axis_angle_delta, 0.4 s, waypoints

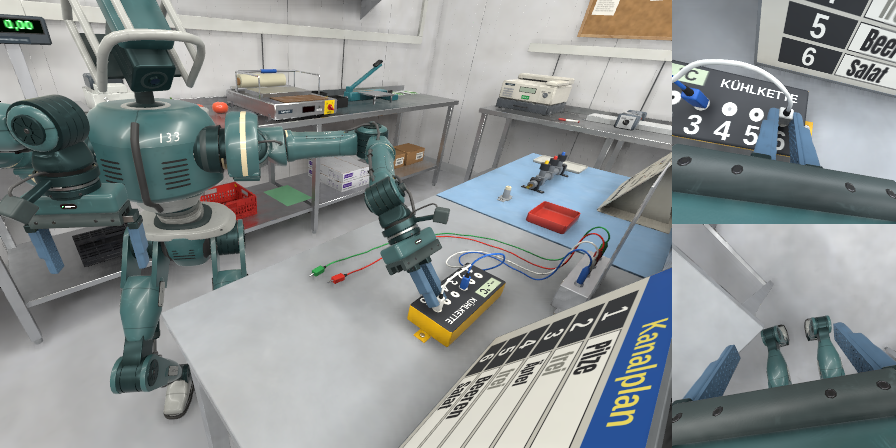R 417 8 144, 0 0 -100, 0 -100 0, 110. L 475 559 61, 60 37 -71, 52 -85 -1, 14. Base. Camera 889 270 465, -85 19 -49, 19 98 6

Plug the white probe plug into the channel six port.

right position: 0.0 0.0 0.0
left position: 0.0 0.0 0.3; rotation: 1.00 -0.01 -0.01 0.5; gripper: 2.9
base: 0.0 0.0 0.0
